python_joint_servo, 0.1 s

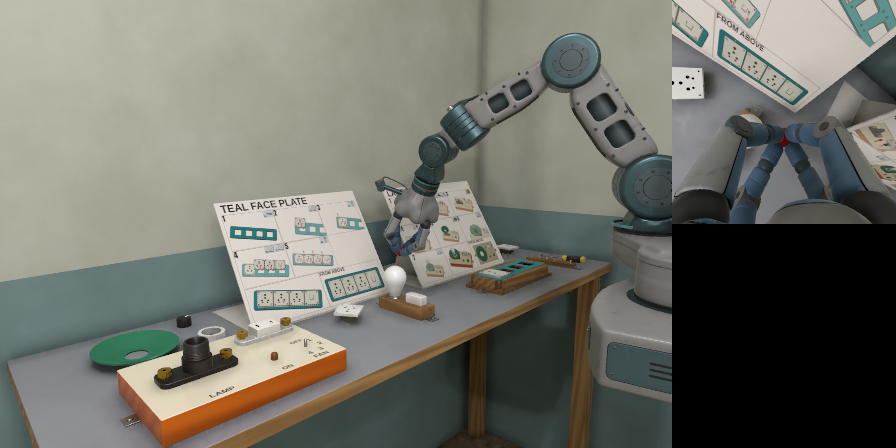R joints 66 -80 25 104 15 27 117, 619 -115 142, 43 -14 -89, -38 -92 -4, 11, tips 0 -14 155, 15 0 156, 0 15 156, -15 0 156. Torso joints 591. Base. Camera 66 861 374, 60 -78 -15, -79 -61 -2
arm.servo_j([1.149, -1.389, 0.434, 1.819, 0.267, 0.466, 2.039])
arm.gripper.move(0.011)
arm.move_thumb(0.000, -0.014, 0.155)
arm.move_index(0.015, 0.000, 0.156)
arm.move_middle(0.000, 0.015, 0.156)
arm.move_ring(-0.015, 0.000, 0.156)
torso.move(0.591)
base.move(0.000, 0.000, 0.000)

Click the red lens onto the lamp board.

arm.servo_j([1.148, -1.516, 0.370, 1.926, 0.273, 0.296, 2.082])
arm.gripper.move(0.000)
arm.move_thumb(0.000, 0.000, 0.147)
arm.move_index(-0.012, 0.000, 0.138)
arm.move_middle(0.000, -0.011, 0.139)
arm.move_ring(0.012, 0.000, 0.139)
